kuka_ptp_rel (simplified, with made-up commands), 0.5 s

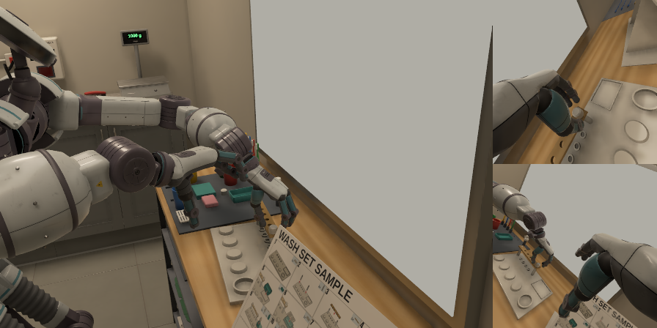R joints 117 102 -83 132 99 -30 -4, 568 -373 349, 39 25 -88, 75 46 47, 119, tips 21 -14 152, 30 130 154, 6 130 155. L joints 105 25 -87 100 52 -63 47, 748 -119 122, 1 0 -100, -83 56 -1, 41, tips 22 -27 153, 34 -88 154, 9 -89 154. Torso joints 436. Base. Camera 488 -1261 762, 16 92 -36, 98 -19 -5

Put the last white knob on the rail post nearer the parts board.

R: PTP_REL {A1 -0.06, A2 -0.06, A3 -0.03, A4 0.02, A5 -0.17, A6 0.03, A7 0.14}
L: PTP_REL {A1 2.70, A2 1.72, A3 1.37, A4 1.59, A5 4.36, A6 -0.75, A7 -3.13}
